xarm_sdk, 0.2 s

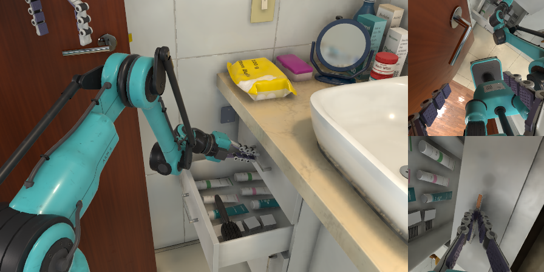R 767 -230 635, 63 -63 -44, 31 -31 90, 11. L 406 97 1079, 0 0 -100, 0 -100 0, 116. Camera -113 -530 1349, 72 39 -57, 48 -88 0
right.set_servo_cartesian([767.2, -230.3, 635.3, 116.4, 0.0, 44.9])
right.set_gripper_position(79)
left.set_servo_cartesian([406.5, 97.2, 1079.3, -180.0, 0.1, 0.0])
left.set_gripper_position(850)

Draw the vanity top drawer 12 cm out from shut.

right.set_servo_cartesian([753.5, -217.3, 637.3, 116.1, -0.1, 45.0])
right.set_gripper_position(0)
left.set_servo_cartesian([406.1, 97.0, 1079.4, -180.0, 0.0, 0.0])
